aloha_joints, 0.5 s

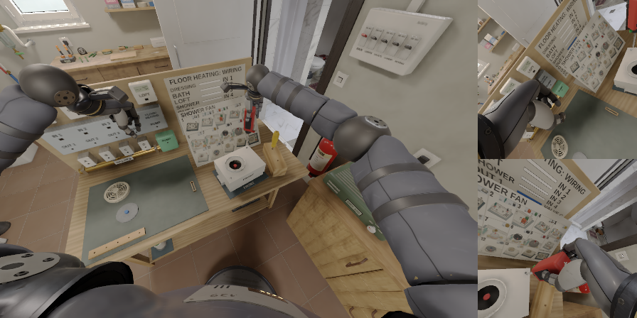R joints 86 -1 -82 50 56 -69 43, 713 43 312, -1 -7 -100, 99 17 -2, 32, tips 31 25 123, 19 74 126, 2 70 126, -12 62 121, -27 65 109. L joints 30 76 -9 121 66 -86 39, 475 395 382, 0 0 -100, -99 -13 0, 6, tips 15 -32 124, 15 -62 125, 6 -44 74, -10 -40 66, -21 -39 59. Torso joints 810. Base. Head 8 50. Camera 127 12 717, 64 9 -77, 14 -99 0
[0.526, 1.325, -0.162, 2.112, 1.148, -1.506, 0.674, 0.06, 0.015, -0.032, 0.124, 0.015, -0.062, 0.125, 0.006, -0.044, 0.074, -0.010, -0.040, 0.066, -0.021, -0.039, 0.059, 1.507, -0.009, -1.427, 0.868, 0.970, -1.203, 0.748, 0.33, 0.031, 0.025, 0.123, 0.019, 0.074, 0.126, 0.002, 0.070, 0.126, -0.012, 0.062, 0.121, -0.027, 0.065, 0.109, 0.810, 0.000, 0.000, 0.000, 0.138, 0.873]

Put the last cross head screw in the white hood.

[0.498, 1.361, -0.128, 2.113, 1.177, -1.495, 0.681, 0.07, 0.015, -0.032, 0.124, 0.015, -0.062, 0.125, 0.006, -0.044, 0.074, -0.010, -0.040, 0.066, -0.021, -0.039, 0.059, 1.530, -0.035, -1.464, 0.825, 1.008, -1.172, 0.739, 0.18, 0.024, 0.053, 0.114, 0.020, 0.051, 0.120, 0.003, 0.063, 0.123, -0.012, 0.061, 0.121, -0.027, 0.065, 0.109, 0.808, 0.000, 0.000, 0.000, 0.137, 0.873]
